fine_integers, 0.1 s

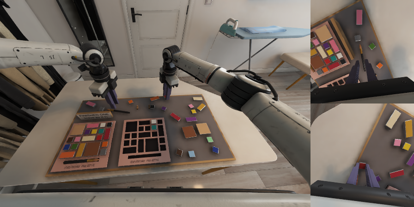R 599 -68 839, 0 0 -100, -93 -37 0, 24. L 496 214 883, 0 0 -100, 98 -21 0, 22. Base. Head 0 50. Camera 147 0 1303, 64 0 -77, 0 -100 0
59936,-6839,83935,-26035,17559,-1,2422,49645,21438,88300,-24409,-19769,-67,2222,0,0,0,7,8712

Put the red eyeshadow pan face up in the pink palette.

57525,-6171,85839,-27069,15916,7,1833,49627,21429,88323,-24409,-19770,-74,2222,-1,3,1,4,8707
